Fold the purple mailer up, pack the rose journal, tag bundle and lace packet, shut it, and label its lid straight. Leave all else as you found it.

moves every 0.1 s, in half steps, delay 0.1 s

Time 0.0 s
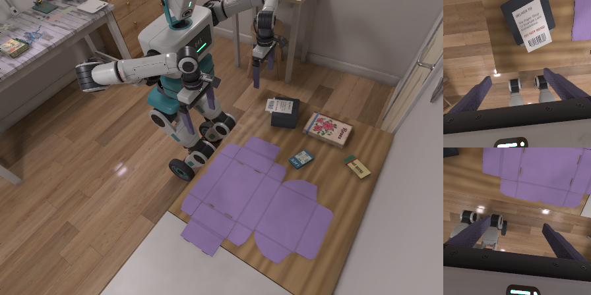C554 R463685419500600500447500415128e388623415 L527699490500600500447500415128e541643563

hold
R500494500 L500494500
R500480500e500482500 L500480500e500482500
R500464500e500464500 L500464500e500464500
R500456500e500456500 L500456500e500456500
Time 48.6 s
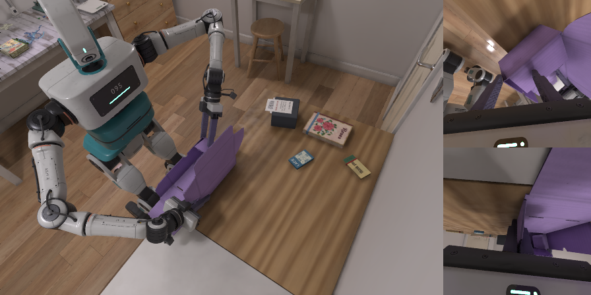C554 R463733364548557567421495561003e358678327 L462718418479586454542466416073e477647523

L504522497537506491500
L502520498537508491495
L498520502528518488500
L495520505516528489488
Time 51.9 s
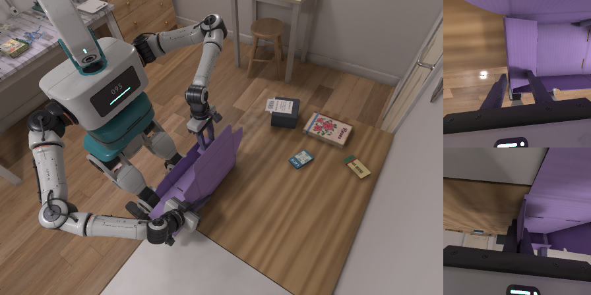C554 R463733364547557567420496560003e359679327 L462720418499600496455495411056e479637493

L488502511496456511506
L491504508496458511500
L495502505496460511500e500500522
L498504502496460511500
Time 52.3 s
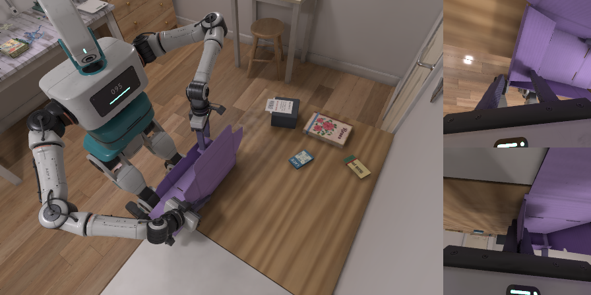C554 R463733364547557567420496560003e359679328 L460720419493599491483490402063e480638497

L500504500496460511500
L504506499500464508500
L507506496503470506500
L509506494504482501500
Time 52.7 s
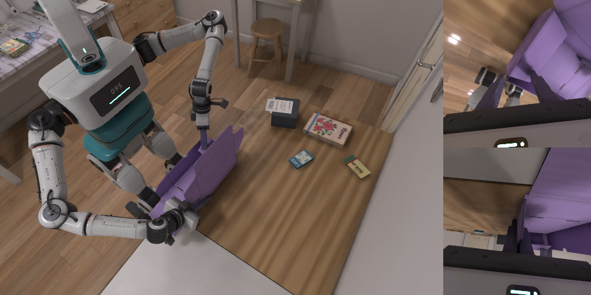C554 R463733364548557567420496560003e358678328 L459720419489598486513487402063e480639501

L512506489506494497497
L514508487
L514508489506500497500
L509504492
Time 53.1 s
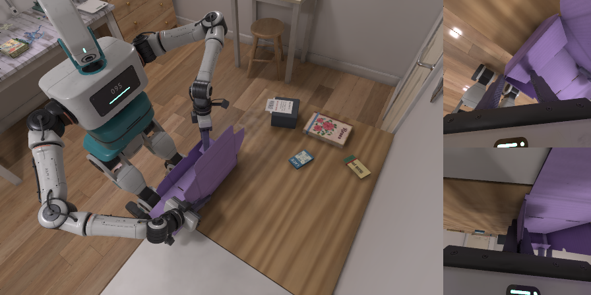C554 R463733364548557567421496561003e358678327 L461721418490599488521490403063e480638498

hold
L501502496
hold
hold
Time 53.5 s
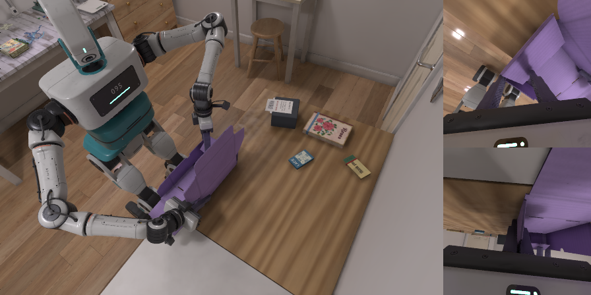C554 R463733364548557567421496561003e358678327 L462721417491599489521491403060e480638496

hold
L501502496500500500516
hold
hold
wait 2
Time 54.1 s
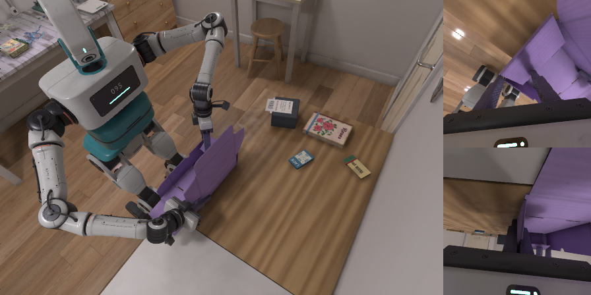C554 R463733364548557567421496561003e358678327 L461721417492599489521491403075e480638496

hold
L502504500499504496504
L505504503498510492500
L505504505498512488503
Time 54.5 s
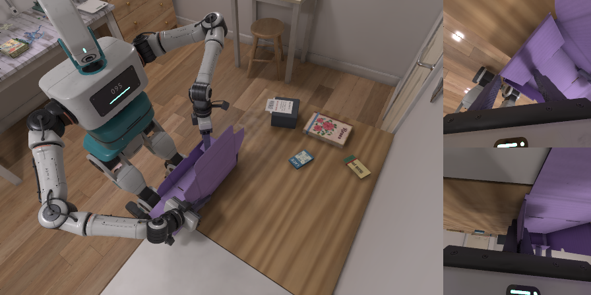C554 R463733364548557567420496560003e358678327 L462721417494599488517490402080e480638497

L507506505499514486500
L505504503500510490500e498490498
hold
hold
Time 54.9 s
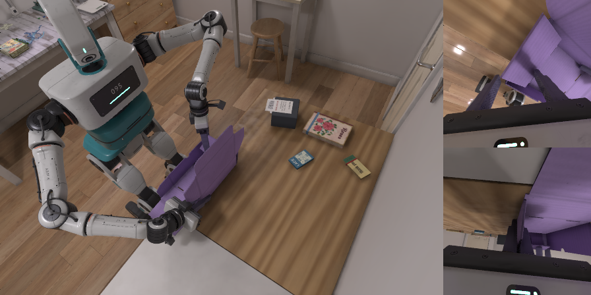C554 R463733364548557567420496560003e359678327 L462722418501599487509487401083e479636497

L502504500
hold
L502502500500502500497
L506502497500504500500
L505502493
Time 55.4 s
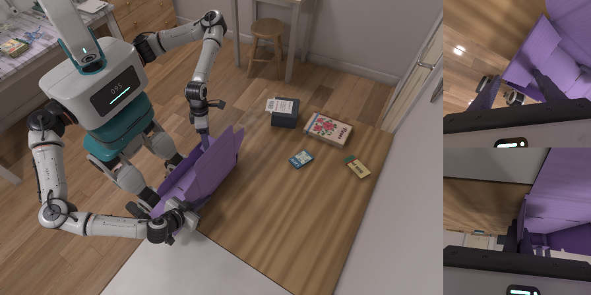C554 R463733364548557567420496560003e359678327 L463722418501599487508487401083e479636497

L500502492500500500497
L496502489498498500496
L493504487
L496504489494498499500
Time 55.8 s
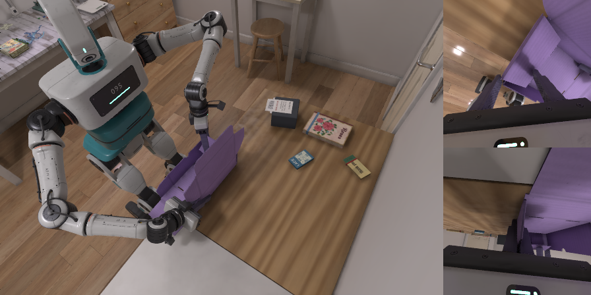C554 R463733364548557567421496561003e358678327 L462722416501599487508487401077e479636495

L500502492483498497500
L503500493475498497500
L503500493473498499500
L503500493478500500500
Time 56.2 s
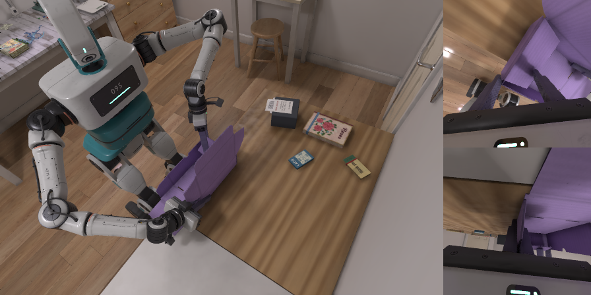C554 R463733364548557567420496561003e359678328 L462722416503597475509475404077e479637501

L502502491485500499500
L500502492494500499500
hold
hold
L507502493498494500500
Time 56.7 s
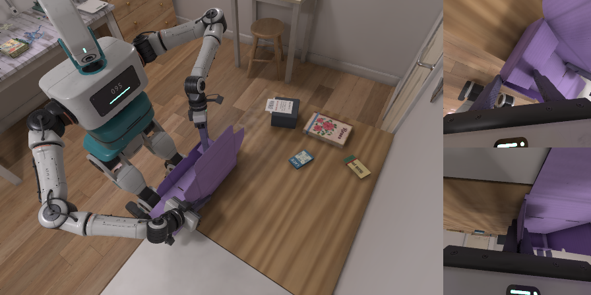C554 R463733364548557567421496561003e358678327 L462721416503595468509468406077e479639507

L511502492500486500496
L513504493500484500500e498490492
L513504493498486500500e499494494
L511502492498492500500
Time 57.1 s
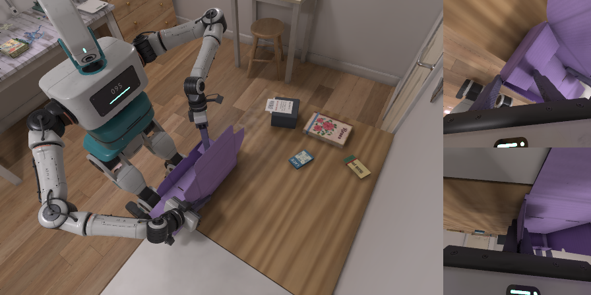C554 R464733364549557566421496561003e358679327 L463722416506595470517469406074e479638506

hold
hold
hold
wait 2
L502504491504500501496
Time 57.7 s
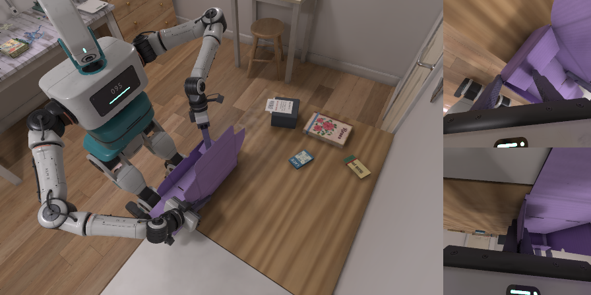C554 R464733363549557566421496561003e358678327 L464722416506595471520470407074e479638506

L503508493513502504500
L501510494517504503500
L501510494517504503491
L501510496517502503500
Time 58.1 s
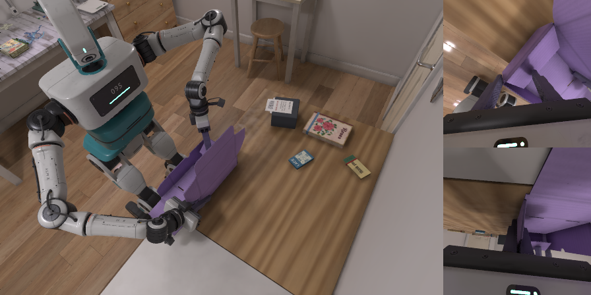C554 R464733363549557566421496561003e358678327 L463723417503598482518482403066e479637500

L503508493515502503495
L503510495515502503500
L503510493515502503500
hold
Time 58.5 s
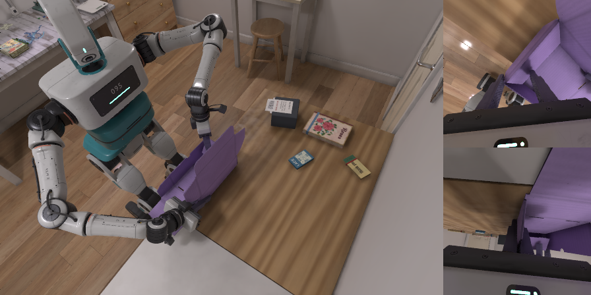C554 R464733363549557566421496561003e358678327 L463724417500600496517496402061e479637491

L503504493502500500500
hold
hold
L502508498498500500485
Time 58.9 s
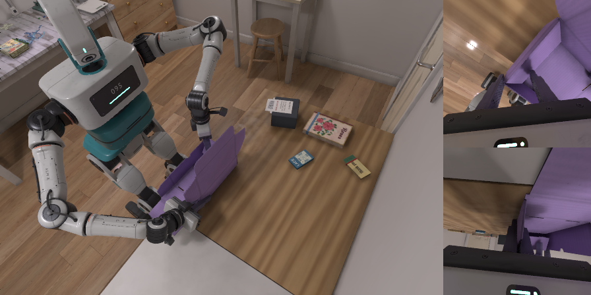C554 R464733363549557566421496561003e358678327 L463725417500600500517500401061e479637487

L502514500500500500479
L502516502
L503514504500500500472
L504512497
